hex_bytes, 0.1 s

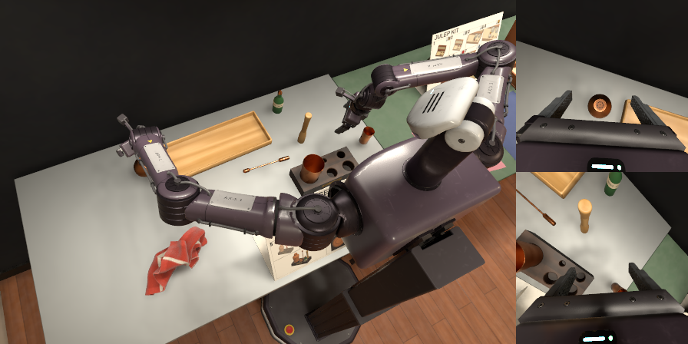R 380 1058 805, -16 94 30, 35 -23 91, 98. L -367 1084 683, -39 80 46, 76 0 65, 110. Base. Camera 1260, 5 88 47, 100 -6 0

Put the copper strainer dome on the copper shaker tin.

8008008008008008001C47AD80486F800800800517800800800
